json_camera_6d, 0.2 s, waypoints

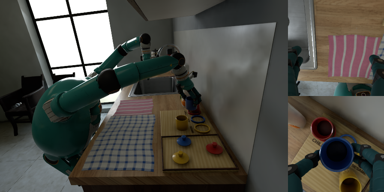R 239 25 792, 41 75 51, 52 27 -81, 51, tips 0 -34 145, 12 35 147, -12 34 147. L 32 -146 1073, 11 92 37, -7 38 -92, 126, tips 0 75 145, 12 -74 147, -12 -74 147. Base. Camera 456, -11 -92 -37
{"right": {"position": [0.239, 0.025, 0.792], "rotation": [0.749, -0.601, 0.279, 0.518, 0.268, -0.813], "gripper": 0.051, "thumb": [0.000, -0.034, 0.145], "index": [0.012, 0.035, 0.147], "middle": [-0.012, 0.034, 0.147]}, "left": {"position": [0.032, -0.146, 1.073], "rotation": [0.992, -0.072, -0.108, -0.073, 0.376, -0.924], "gripper": 0.126, "thumb": [0.000, 0.075, 0.145], "index": [0.012, -0.074, 0.147], "middle": [-0.012, -0.074, 0.147]}, "base": [0.000, 0.000, 0.000]}

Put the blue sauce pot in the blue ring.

{"right": {"position": [0.264, 0.037, 0.780], "rotation": [0.790, -0.581, 0.195, 0.426, 0.292, -0.857], "gripper": 0.036, "thumb": [0.000, -0.022, 0.142], "index": [0.012, 0.024, 0.145], "middle": [-0.012, 0.025, 0.146]}, "left": {"position": [0.032, -0.146, 1.073], "rotation": [0.992, -0.072, -0.108, -0.073, 0.375, -0.924], "gripper": 0.126, "thumb": [0.000, 0.075, 0.145], "index": [0.012, -0.074, 0.147], "middle": [-0.012, -0.074, 0.147]}, "base": [0.000, 0.000, 0.000]}
